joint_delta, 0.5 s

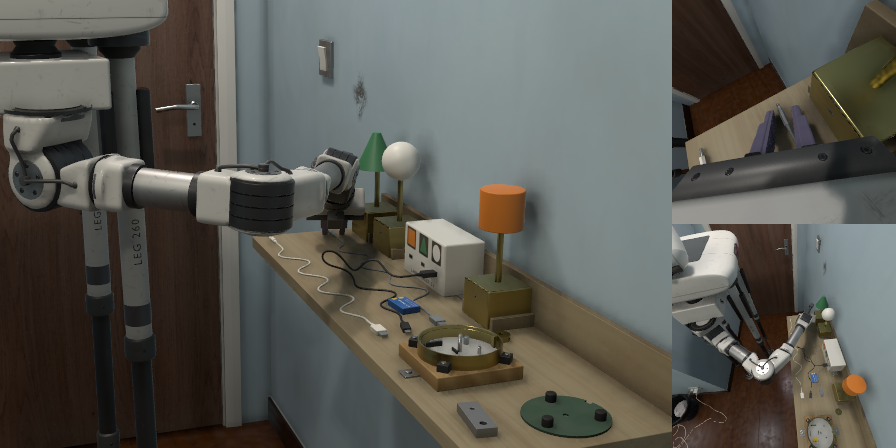R joints -36 89 -94 104 -77 42 -22, 111 566 17, -65 31 -69, 43 90 0, 23. Torso joints 604. Base. Camera 1738 -286 518, -85 45 -26, 46 89 1

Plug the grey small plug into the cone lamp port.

R500496496500494494500477 B500500500
